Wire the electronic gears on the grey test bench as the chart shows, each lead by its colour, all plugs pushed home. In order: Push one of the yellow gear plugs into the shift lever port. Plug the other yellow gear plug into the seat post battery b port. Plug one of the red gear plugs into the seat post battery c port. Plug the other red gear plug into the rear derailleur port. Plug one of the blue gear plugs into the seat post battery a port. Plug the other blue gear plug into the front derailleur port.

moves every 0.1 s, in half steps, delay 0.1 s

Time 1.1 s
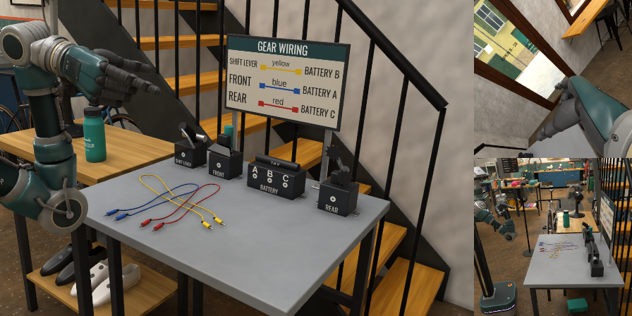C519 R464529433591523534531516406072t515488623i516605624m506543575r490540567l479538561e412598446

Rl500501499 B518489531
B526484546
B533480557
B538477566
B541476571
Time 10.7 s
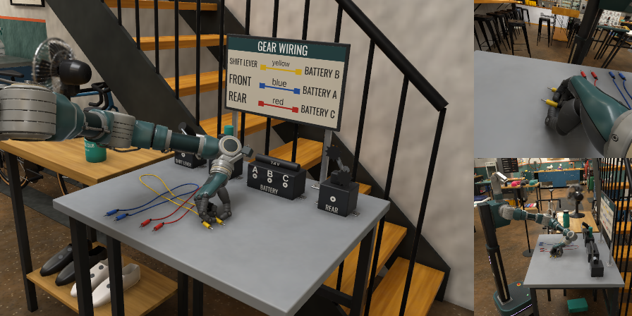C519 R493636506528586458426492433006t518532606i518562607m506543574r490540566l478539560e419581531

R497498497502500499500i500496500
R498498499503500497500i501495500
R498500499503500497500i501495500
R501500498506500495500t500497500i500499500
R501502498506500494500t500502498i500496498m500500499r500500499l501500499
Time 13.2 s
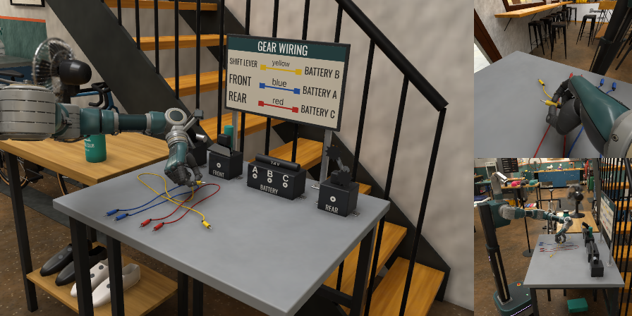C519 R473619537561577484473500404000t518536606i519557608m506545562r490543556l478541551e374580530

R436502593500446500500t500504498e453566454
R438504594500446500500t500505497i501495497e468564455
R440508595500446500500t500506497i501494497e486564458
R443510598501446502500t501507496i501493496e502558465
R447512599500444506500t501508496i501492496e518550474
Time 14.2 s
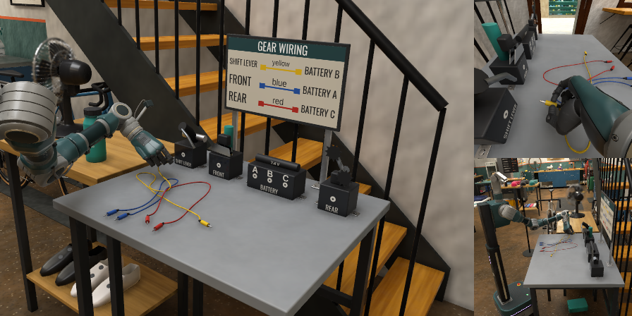C519 R446625589544583534563499422000t518536606i520556608m506545562r490543556l478541551e375603517

R517500534495488509500e552488522
R516496524e545492516
R512496514t501506497i500493496e534492512
R508496507t501504498i499496497e521494506
R504496501m500500501
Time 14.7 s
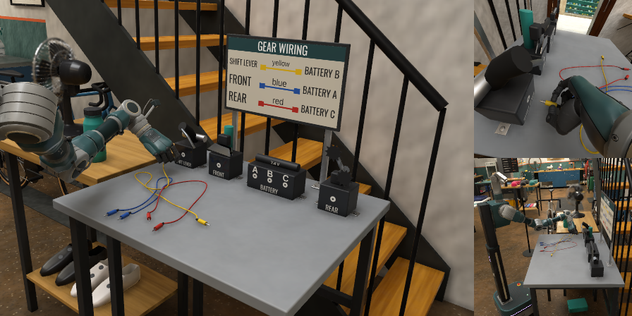C519 R449626599534588534572499430000t518536606i520556608m506545562r490543556l478541551e387601522

hold
Ri500496498
R499498498
hold
hold
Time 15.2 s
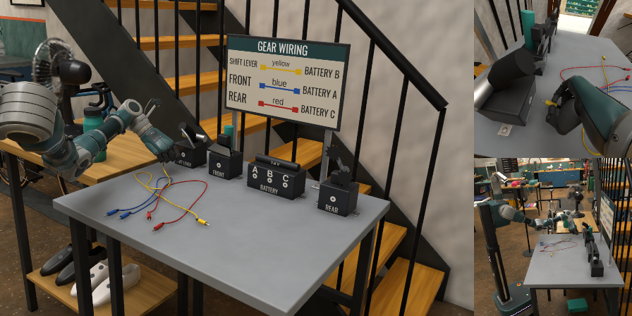C519 R449626599533588534572500430000t518536606i518557608m506545563r490543556l478541551e388601522

R501496502497492503500e516500503
R505496506494486506500e529502502
R506496506492484506500e534500504
R506494508494486506500e532498506
R506496508496492505500e525492508
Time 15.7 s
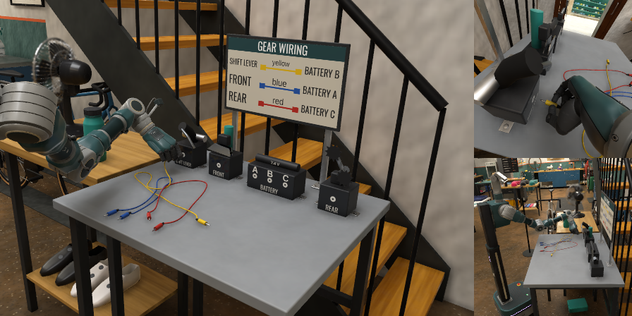C519 R450626601527590533578499437000t518536606i518557608m506545563r490543556l478541551e394602522

R506498508
R504496507
R503498505
R501498502
R501498502
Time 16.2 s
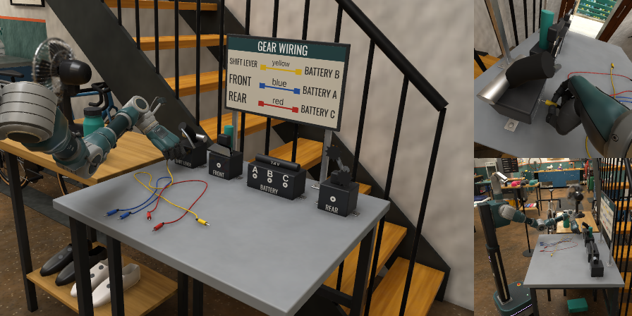C519 R452626603525591532579500439000t518536606i518557608m506545563r490543556l478541551e396600524

R501496502
R503498505i501495497l500500501
Rt500505498i501494497
Rt501506497i502493496
Rt501507497i501492496l501500500
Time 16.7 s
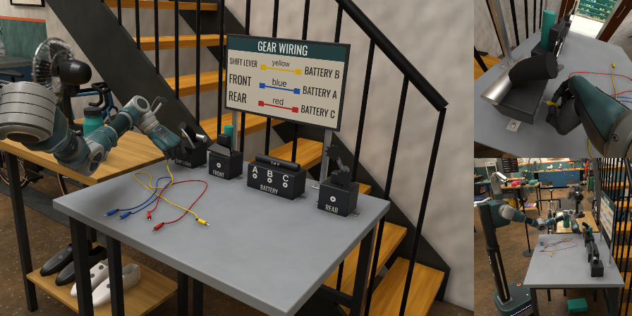C519 R452626604525591533579500439000t517536606i518557608m506545563r490543556l478542551e397598525

Rt501504498i501495497m500500499
Ri501495498
Rm501500500
Rt501505498i501494497m500500501r500500501
R502498501t501509496i501491495m500500502l500500501
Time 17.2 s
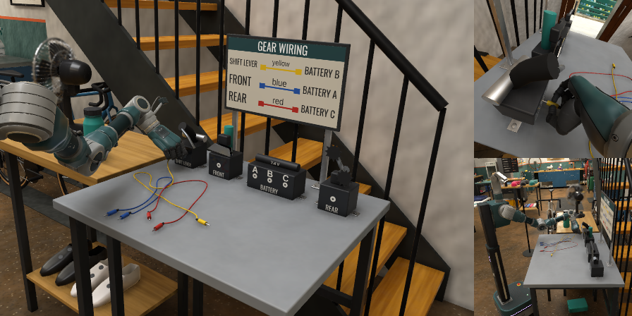C519 R452626604525591533579500439000t518536606i519557608m507545563r490543556l478542551e397598525

R503498503500502500500t502511494i502489493m500500501
R505496504500504500500t502513493i503488492r500500499l500500499
R507496504t503515491i503485490m500500499l500500499
R506496508501504498500t503517490i502483488
R506498508t504519488i504481487
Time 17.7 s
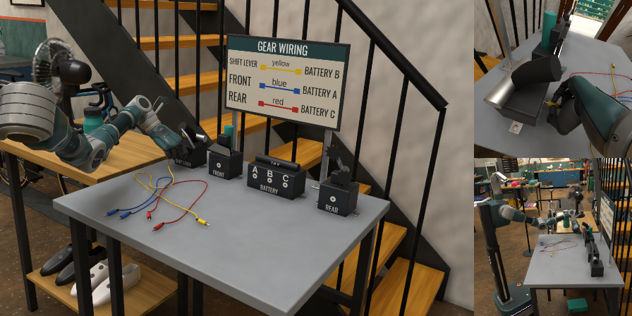C519 R453626605525591532578500438000t517536606i518556608m507545564r490543556l478542551e398596527

R506496506500504500500t505521486i505479484
R508496507t505523484i505477482
R508496509502504501500t505523485
R509496511
R511496512501504498500
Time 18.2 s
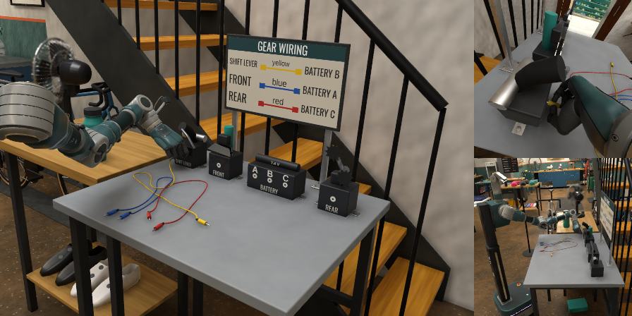C519 R454626607526591531576500435000t515538605i519557609m506545563r490543556l478542551e400592529

R510496509500504500500
hold
R508496507
hold
hold
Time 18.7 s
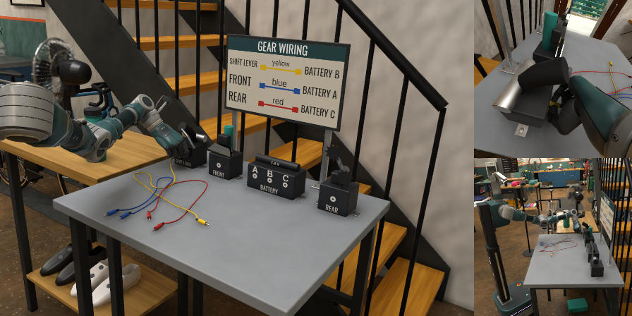C519 R455626607527592530575500433000t515538605i519557609m506545563r490543556l478542551e401590530

R506496502501498498500t505519488i504480485
R503496497501496498500t505515491i504483488m500500499
R500496494500494500500t505513492i503485489
R499498491500494500500t505512493i503486491
R497498489500496500500t504511494i503487492
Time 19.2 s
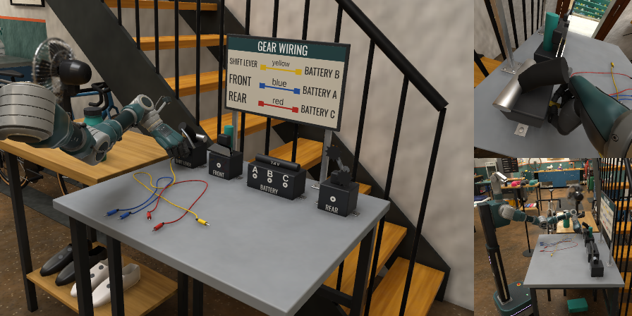C519 R455626607526591531577500436000t515537605i518557609m506545562r490543556l478542551e399593528

R497498491500498500500t503510495i502489493
R497498491
R496498493500500500500t502510495i502490494
R496498493i502491494
hold
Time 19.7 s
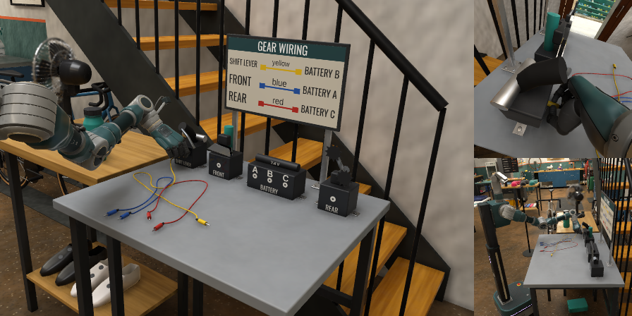C519 R454626607526591532578500438000t517536606i519556608m506545562r490543556l478542551e398595527

Rt501507496i502493496
Rt500503499i500498499
R495498490t500499500i500501500
R493498489
R493498488t499498500i499502500
R492496485t499497500i499503500
R489490482502502499500t499495501i499504500
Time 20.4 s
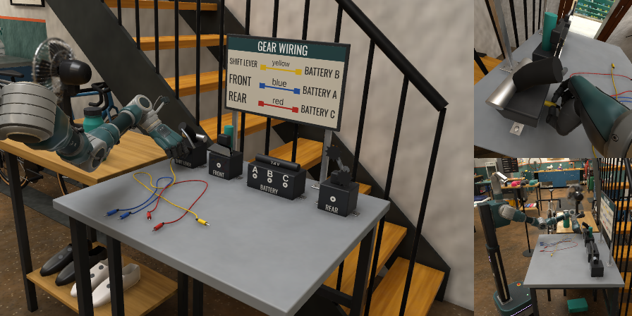C519 R453625605526591532578500437002t517534606i518558608m506545562r490543556l478542551e397597525

R485478473509510492500t500496500
R484470457515522486500t501499500i500503500m500499505r500498504l500500502e482530478
R487466433515534484500t501501499m500499506r500499504l500499503e492538472
R498466411513542485500t501502500m500501507r500497504l501498506e501538471
R506472397508546488500i500500499m500500506r500499505l501499504e501534471
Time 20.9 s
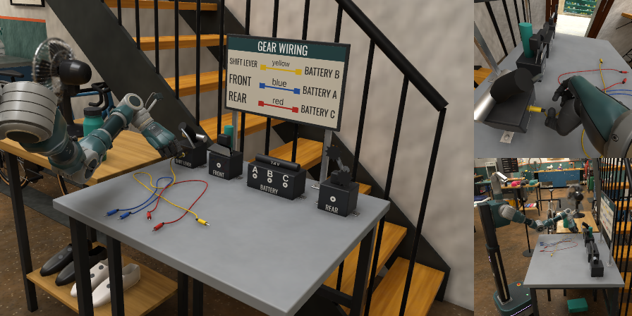C519 R451618593540585534565500424007t517531606i518562608m506544567r490541559l478541553e393606519

R512478391505548489500m500500505r500499505l500500503e499530475
R517486388502550492500m500499504l500500502e485520481
R521490389501550496500r500500502e467506490
R525494391499550498500r500500502e461498497
R528498389499550498500m500500501l501500501e467496498
